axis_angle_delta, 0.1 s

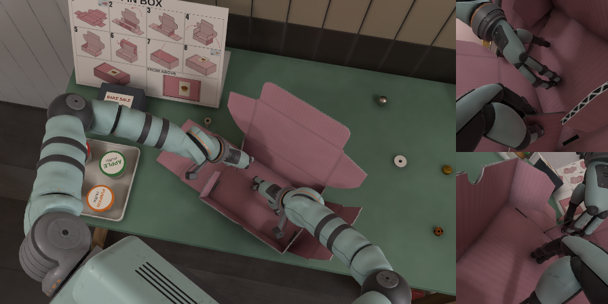R 449 29 13, 1 2 -100, 26 97 2, 80, tips 13 -7 103, 18 86 105, 3 86 105. L 488 141 59, 36 16 -92, -32 95 3, 0, tips 12 -35 102, 18 -46 104, 3 -45 104. Base. Camera 69 -109 1347, 30 21 -93, 57 -82 0

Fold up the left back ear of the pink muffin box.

right position: -0.1 0.0 -1.3; rotation: -0.64 0.61 0.46 0.6; gripper: 7.7; thumb: -0.4 0.6 0.0; index: 0.0 0.1 0.0; middle: -0.2 0.3 0.2
left position: -0.6 -0.1 -1.6; rotation: -0.80 0.44 0.41 3.7; thumb: 0.5 -1.5 -0.6; index: -0.2 1.0 -0.4; middle: 0.0 0.4 -0.2
base: 0.0 0.0 0.0
